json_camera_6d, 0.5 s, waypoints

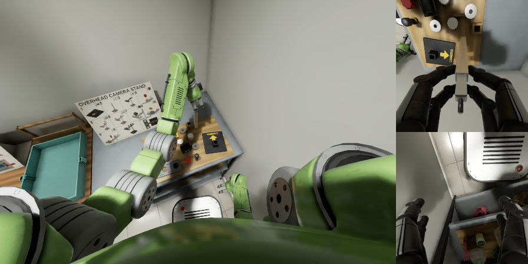R 223 402 943, 0 52 85, -99 11 -7, 126, tips 18 -74 147, 18 74 147, -18 74 147, -18 -74 147. L 1 -139 706, 25 43 87, -29 -82 49, 13, tips 18 14 145, 18 -15 146, -18 -5 145, -18 4 145. Base. Head -7 59. Camera 1662, 0 -52 -86
{"right": {"position": [0.223, 0.402, 0.943], "rotation": [0.127, 0.847, -0.516, -0.992, 0.108, -0.066], "gripper": 0.126, "thumb": [0.018, -0.074, 0.147], "index": [0.018, 0.074, 0.147], "middle": [-0.018, 0.074, 0.147], "ring": [-0.018, -0.074, 0.147]}, "left": {"position": [0.001, -0.139, 0.706], "rotation": [-0.925, 0.372, 0.077, -0.290, -0.822, 0.489], "gripper": 0.013, "thumb": [0.018, 0.014, 0.145], "index": [0.018, -0.015, 0.146], "middle": [-0.018, -0.005, 0.145], "ring": [-0.018, 0.004, 0.145]}, "base": [0.000, 0.000, 0.000], "head": [-0.127, 1.024]}

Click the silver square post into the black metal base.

{"right": {"position": [0.224, 0.402, 0.943], "rotation": [0.127, 0.847, -0.516, -0.992, 0.108, -0.067], "gripper": 0.126, "thumb": [0.018, -0.074, 0.147], "index": [0.018, 0.074, 0.147], "middle": [-0.018, 0.074, 0.147], "ring": [-0.018, -0.074, 0.147]}, "left": {"position": [0.125, -0.047, 0.647], "rotation": [-0.957, 0.252, 0.146, -0.146, -0.848, 0.509], "gripper": 0.000, "thumb": [0.018, -0.018, 0.124], "index": [0.018, 0.032, 0.111], "middle": [-0.018, 0.038, 0.107], "ring": [-0.018, -0.040, 0.107]}, "base": [0.000, 0.000, 0.000], "head": [-0.128, 1.024]}
